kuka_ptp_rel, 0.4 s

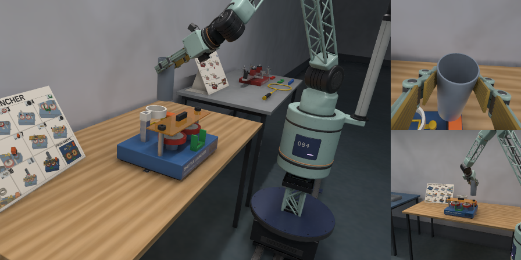R joints 30 27 115 -81 50 -49, 562 -606 334, -12 -81 -58, -99 14 1, 70. Torso joints 39. Base. Camera 1718 58 570, -86 -37 -36, -43 90 9

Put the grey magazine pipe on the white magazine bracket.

PTP_REL {A1 -4.19, A2 2.22, A3 -5.98, A4 3.03, A5 0.20, A6 -5.15}
GRIP(60.2)
